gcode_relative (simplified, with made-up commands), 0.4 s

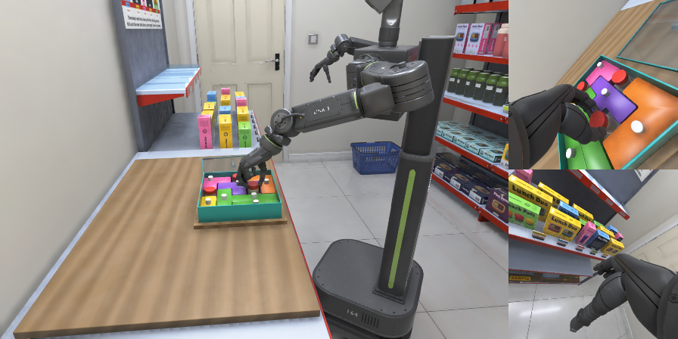R 417 -336 242, 0 0 -100, 100 0 0, 81, tips 13 -10 103, 18 89 104, 3 90 105, -11 90 102, -24 88 86. L 257 569 83, -3 2 -100, -85 -52 2, 25, tips 13 -19 105, 20 -57 105, 5 -57 105, -8 -35 47, -18 -34 43. Base. Camera -195 1268 490, 49 -77 -40, -85 -53 -2

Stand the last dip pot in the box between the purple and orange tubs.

T2 G91 G1 X0.6 Y0.4 Z-7.4 A0.0 B0.0 C0.0 S9.9
